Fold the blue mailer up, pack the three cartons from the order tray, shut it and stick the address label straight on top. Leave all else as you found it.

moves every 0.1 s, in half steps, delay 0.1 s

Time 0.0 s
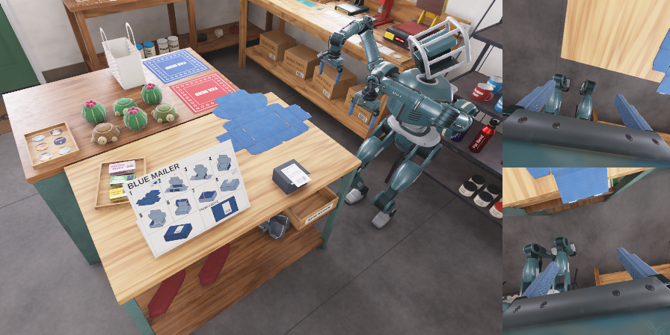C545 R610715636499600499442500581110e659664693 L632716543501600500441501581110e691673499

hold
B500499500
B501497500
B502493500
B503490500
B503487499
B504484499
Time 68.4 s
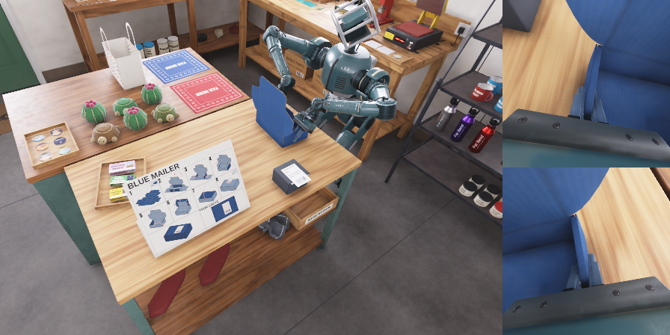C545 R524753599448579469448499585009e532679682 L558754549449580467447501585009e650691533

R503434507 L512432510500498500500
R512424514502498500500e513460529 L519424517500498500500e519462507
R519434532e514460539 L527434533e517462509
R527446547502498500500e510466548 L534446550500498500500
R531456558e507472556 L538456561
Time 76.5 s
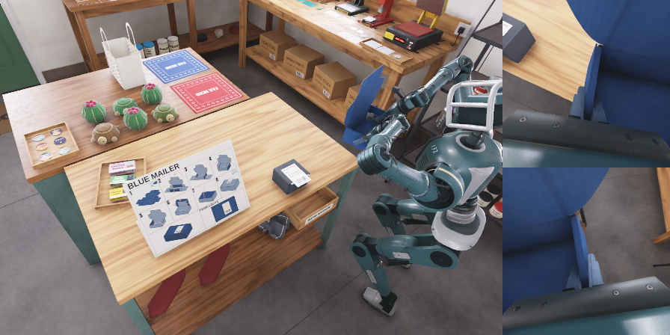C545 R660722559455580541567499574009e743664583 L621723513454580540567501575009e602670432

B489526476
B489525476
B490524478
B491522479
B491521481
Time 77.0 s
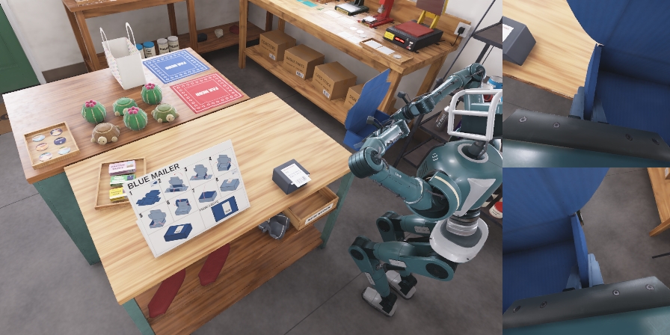C545 R663722550459580545573499568009e748664566 L620723507458580544573501568009e594670428

B491519482
B492518483
B493517484
B494515486
B494513488
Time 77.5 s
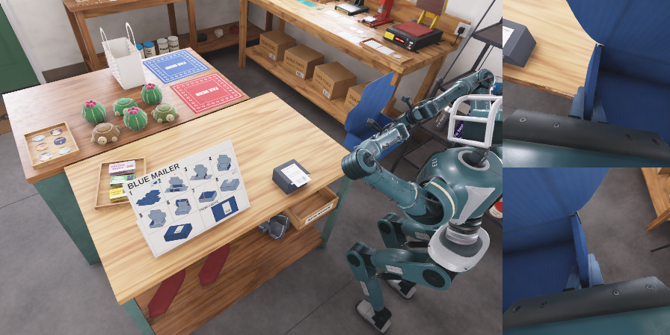C545 R664722543462580547578499563009e751664552 L619723503461580546577501563009e587670426

B495512489
B496511490
B496509491
B496507493
B497506495
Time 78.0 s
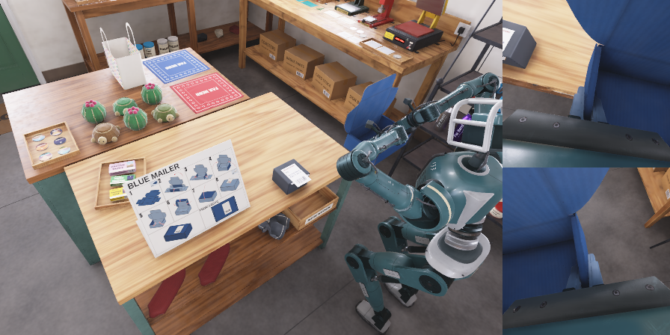C545 R665722539464580549580499560009e752664545 L618723501463580548580501560009e583670425

B498504496
B499503497
hold
hold
B500501500
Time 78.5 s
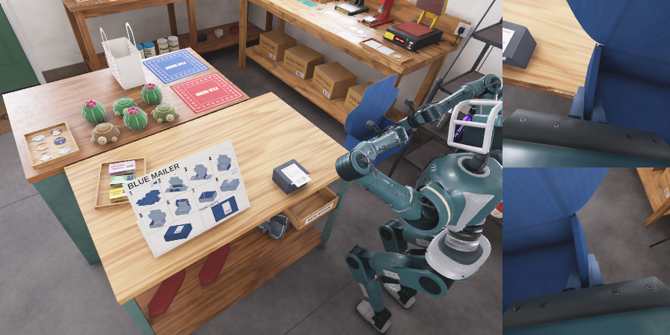C545 R666722538465580549581499559009e752664542 L618723500463580548580501560009e582670425

B500503500
B500505500
B500506500
B500507500
B500508500
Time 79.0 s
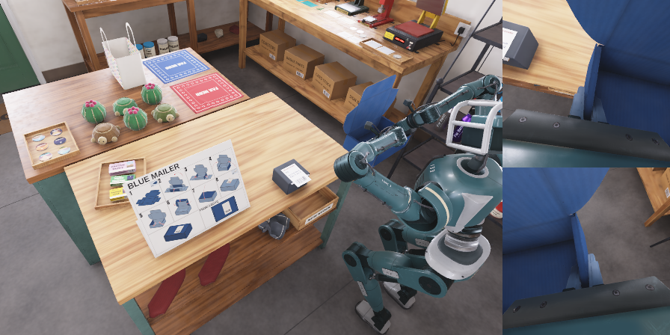C545 R664722536465580549581499559009e751664541 L616723499463580548580501560009e581670424

B500509500
B500510500
B500511501
B500513501
B500514500
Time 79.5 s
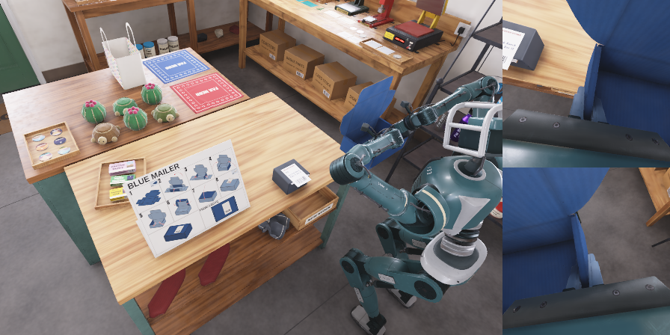C545 R660722534465580549581499559009e747664538 L613723496463580548580501560009e577670421

B500515500
B500516500
B500518500
B500519500
B500520500
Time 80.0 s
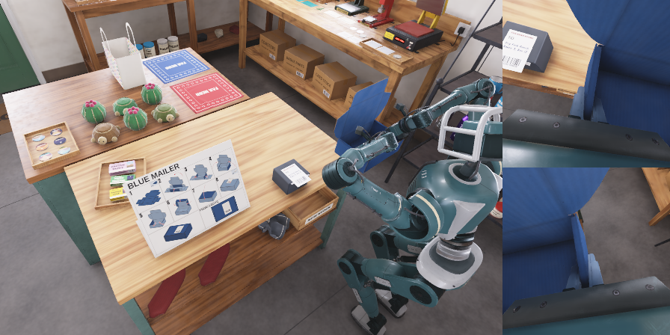C545 R652722528465580549580499559009e740664533 L605723490463580548580501560009e570670416

B500521500
B500522500
B500523500
B500524501
B500525501
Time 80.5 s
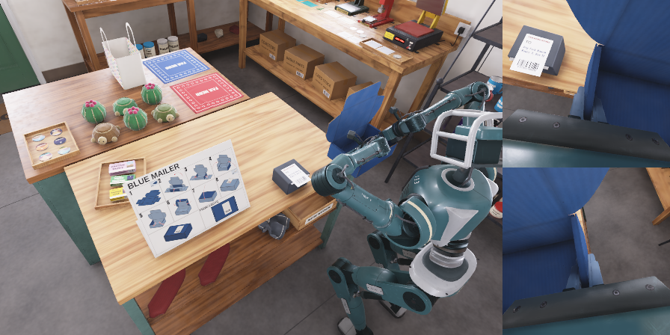C545 R643722521465580549580499559009e730664526 L595723483463580548580501560009e560670409

B500526500
B500527500
B500528500
B500529500
B500530500
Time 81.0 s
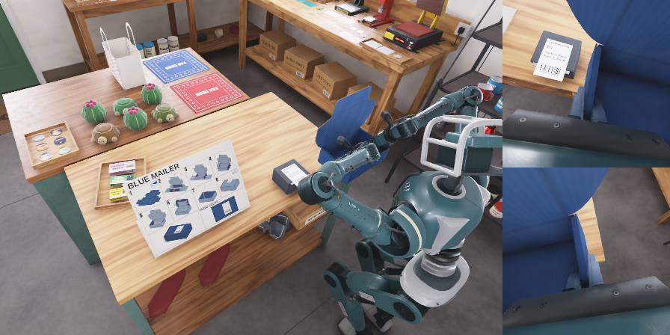C545 R631722512464580549580499559009e719664518 L583723475463580548580501560009e549670400

B500531501
B500532501
B500533500
B500533500
B500534500
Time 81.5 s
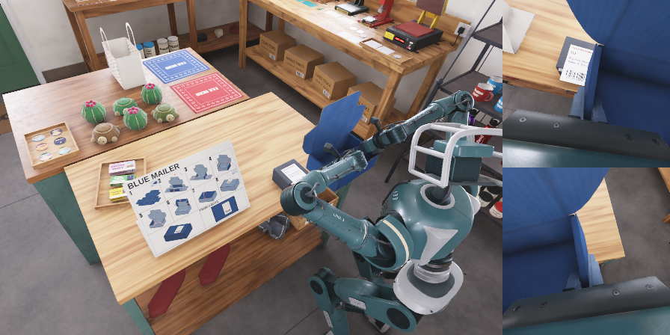C545 R618722503464580549580499560009e705664508 L571723465463580548580501560009e535670390

B500534500
B500535500
B500536501
B500537501
B500537500
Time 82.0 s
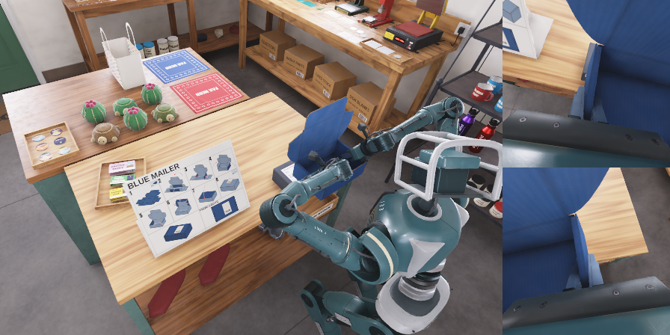C545 R601722491464580549580499560009e689664497 L554723453463580548580501560009e520670379

B500538500
B500538500
B500539501
B500539501
B500540500
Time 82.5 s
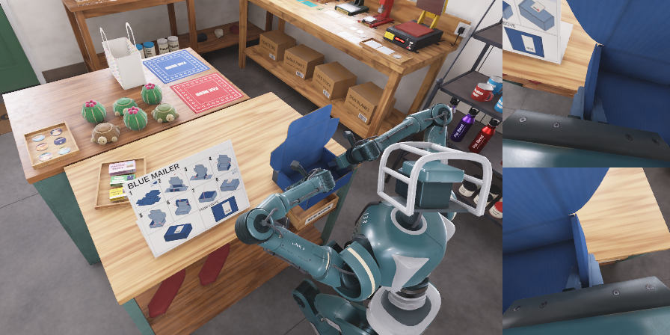C545 R584722478464580549580499560009e673664485 L537723441463580548580501560009e503670366

B500540500
B500540500
B500540501
B500541501
B500541500
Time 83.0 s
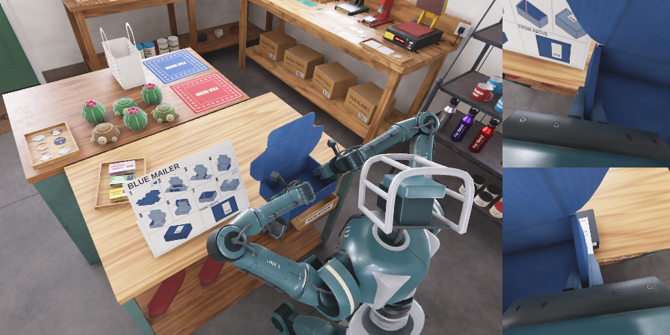C545 R566722465464580549580499560009e655664472 L519723427463580548580501560009e486670353

B500541500
B500542500
B500542501
B500541501
B500541500
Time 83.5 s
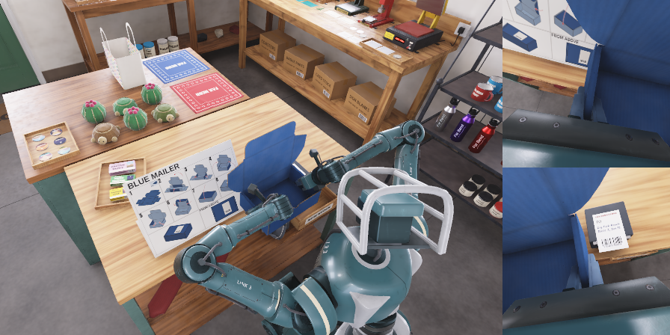C545 R548722452464580549580499560009e637664458 L501723414463580548580501560009e468670339

B500542500
B500542500
B500542501
B500541501
B500541500
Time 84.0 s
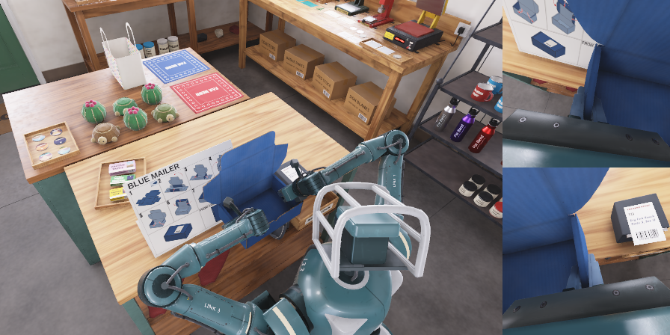C545 R530722438464580549580499560009e618664445 L483723400463580548580501561009e449670326

B500541500
B500541500
B500541501
B500540501
B500540500
